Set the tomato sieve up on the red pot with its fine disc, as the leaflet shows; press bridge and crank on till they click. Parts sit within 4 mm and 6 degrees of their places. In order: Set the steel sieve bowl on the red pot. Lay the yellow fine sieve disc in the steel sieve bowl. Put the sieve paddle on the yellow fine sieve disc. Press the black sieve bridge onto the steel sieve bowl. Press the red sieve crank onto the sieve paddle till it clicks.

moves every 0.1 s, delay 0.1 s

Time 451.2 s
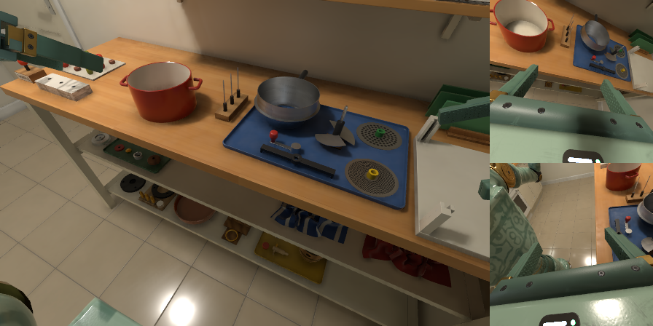C547 R559545297413544521523501597110e618571235 L438539337551561561584480450110e379568284

hold
B501502500
B503508500
R499500500 L499500500 B507516499
B511523498
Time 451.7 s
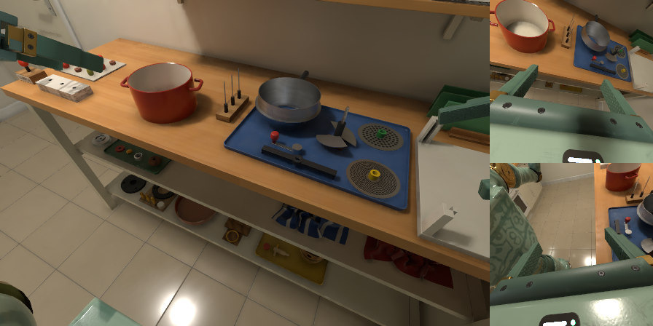C547 R559545297413544521523501597110e618571235 L438539337551560561584480450110e379568284

B514530498
B517537498
B520544498
B522549498
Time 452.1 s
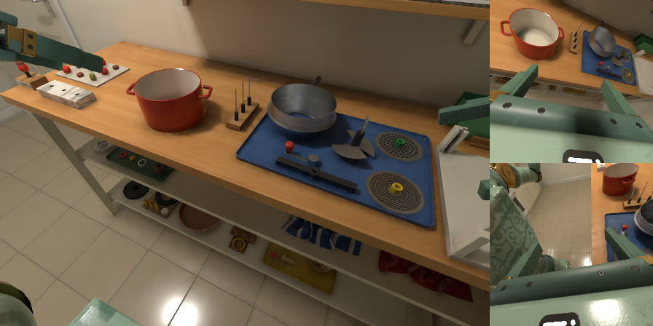C547 R559545297413544521523501597110e619571234 L438539336551561561584480450110e380568283

B524553497
B525557497
B527560497
B528562497
